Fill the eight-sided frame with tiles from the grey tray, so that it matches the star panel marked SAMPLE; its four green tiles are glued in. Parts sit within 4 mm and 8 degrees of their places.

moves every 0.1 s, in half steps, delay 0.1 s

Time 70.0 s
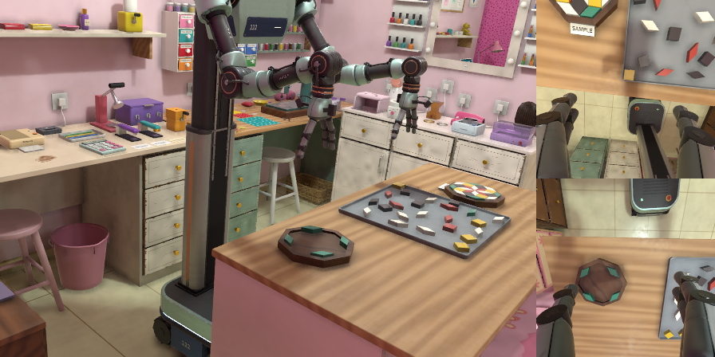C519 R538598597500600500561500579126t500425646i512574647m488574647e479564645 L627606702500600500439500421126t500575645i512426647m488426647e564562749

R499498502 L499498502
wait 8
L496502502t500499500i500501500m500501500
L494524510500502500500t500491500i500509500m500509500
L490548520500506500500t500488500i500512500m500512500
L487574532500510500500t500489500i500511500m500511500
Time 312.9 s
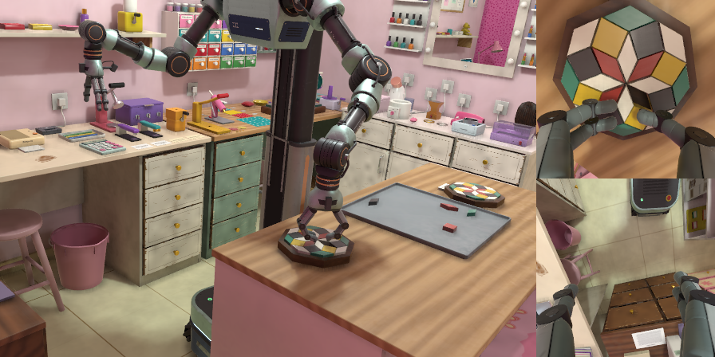C519 R355598690500600500562500421126t500425646i512574647m488574647e415564735 L543646554500600500600500509025t500523630i512480632m488481631e574547616

L590486533500466500500
L590494533499466502500
L579498528499470502500
L560498521500476500500
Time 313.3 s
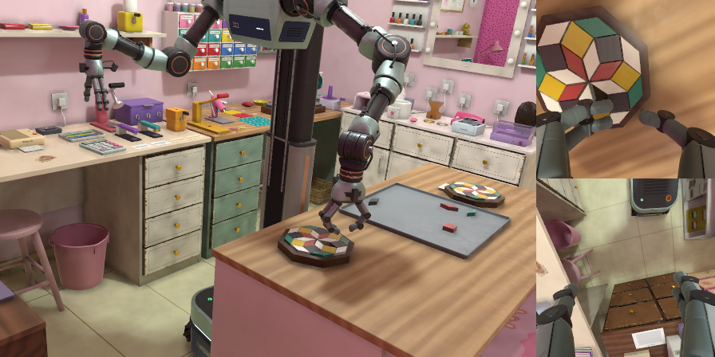C519 R355598690500600500562500421126t500425646i512574647m488574647e415564735 L560643560500600499595500532030t500524629i512477631m488477631e586531614

L533496511
L510496506500496500500
hold
hold
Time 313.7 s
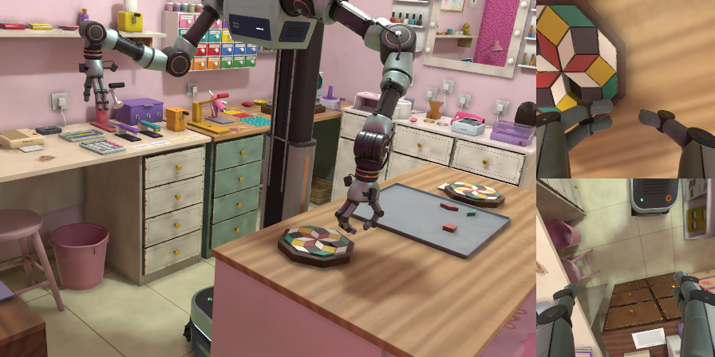C519 R355598690500600500562500421126t500425646i512574647m488574647e415564735 L568643562500600499591500542030t500524629i512477631m488477631e588526613

B499500501
B495500508
B488499520
B479497535
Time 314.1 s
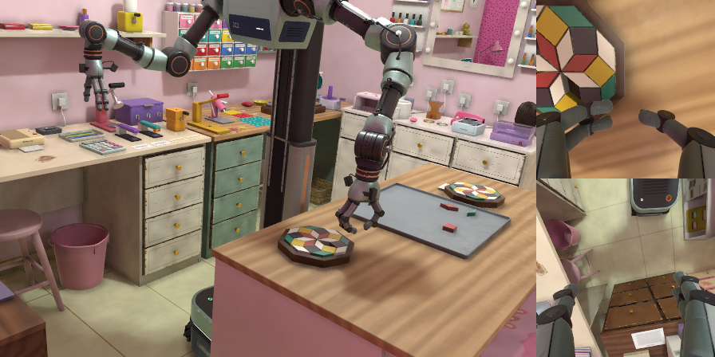C519 R355598689500600500563500422126t500425646i512574647m488574647e416564735 L569643563500600499591500542030t500524629i512477631m488477631e589526615

B470496549
R506494509 B463495561
B459494567
B455493574
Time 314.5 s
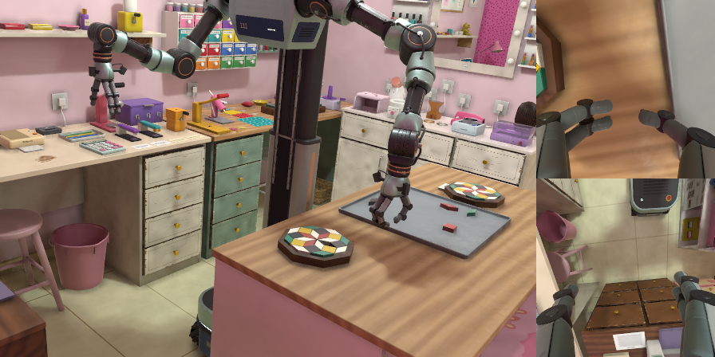C519 R369598678500600500572500431126t500425646i512574647m488574647e422565732 L598643581500600499584500554030t500524629i512477631m488477631e610525635

B455493574
L496496502 B457493573
B461494567
B466495558
